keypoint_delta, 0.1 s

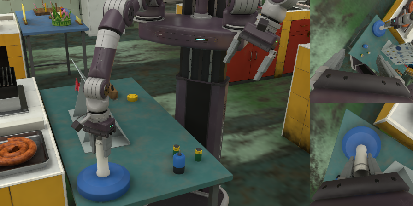R -171 624 974, 1 100 1, -88 0 47, 38. L 259 326 959, -41 91 -6, -73 -29 61, 94. Base. Camera 766, 0 42 91, 100 -1 0

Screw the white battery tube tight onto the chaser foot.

R500500500489500505510500494 L500500500500500500500500500 B500500500
